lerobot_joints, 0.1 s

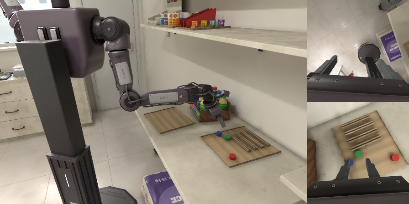R joints -10 7 66 92 -14 -64 26, 220 -701 115, 13 -48 -87, -97 -26 0, 42. L joints -18 137 32 109 -78 44 135, 432 299 507, 0 0 -100, 0 -100 0, 110. Torso joints 936. Base. Camera -700 -607 647, 87 26 -42, 27 -96 -4
{"right_j1.pos": -10.0, "right_j2.pos": 7.1, "right_j3.pos": 66.3, "right_j4.pos": 91.6, "right_j5.pos": -13.8, "right_j6.pos": -63.5, "right_j7.pos": 26.3, "right_grip.pos": 38, "left_j1.pos": -17.9, "left_j2.pos": 137.3, "left_j3.pos": 32.4, "left_j4.pos": 108.8, "left_j5.pos": -78.4, "left_j6.pos": 43.6, "left_j7.pos": 134.7, "left_grip.pos": 100, "t1.pos": 936.2, "forward.pos": 0.0, "left.pos": 0.0, "turn_left.pos": 0.0}

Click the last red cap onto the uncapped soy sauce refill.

{"right_j1.pos": -10.2, "right_j2.pos": 7.8, "right_j3.pos": 72.8, "right_j4.pos": 86.6, "right_j5.pos": -17.4, "right_j6.pos": -60.2, "right_j7.pos": 24.5, "right_grip.pos": 38, "left_j1.pos": -18.0, "left_j2.pos": 137.3, "left_j3.pos": 32.4, "left_j4.pos": 108.8, "left_j5.pos": -78.4, "left_j6.pos": 43.6, "left_j7.pos": 134.7, "left_grip.pos": 100, "t1.pos": 936.2, "forward.pos": 0.0, "left.pos": 0.1, "turn_left.pos": 0.0}
